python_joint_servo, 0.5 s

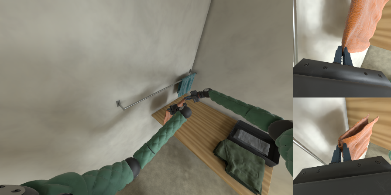R joints 67 41 -80 62 130 -52 29, 998 -272 1071, 23 77 -59, -42 -47 -78, 8. L joints 26 -8 -40 92 -40 -97 -18, 807 -99 1070, 66 43 -62, -42 -47 -78, 6. Torso joints 933. Base. Head 9 37. Camera 152 5 1705, 78 12 -61, 15 -99 -1
right.servo_j([1.175, 0.713, -1.397, 1.085, 2.274, -0.907, 0.502])
right.gripper.move(0.008)
left.servo_j([0.447, -0.147, -0.702, 1.605, -0.691, -1.690, -0.318])
left.gripper.move(0.006)
torso.move(0.933)
base.move(0.000, 0.000, 0.000)
head.move(0.149, 0.650)

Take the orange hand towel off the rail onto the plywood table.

right.servo_j([1.169, 0.700, -1.404, 1.059, 2.267, -0.910, 0.492])
right.gripper.move(0.007)
left.servo_j([0.443, -0.146, -0.701, 1.588, -0.677, -1.675, -0.302])
left.gripper.move(0.005)
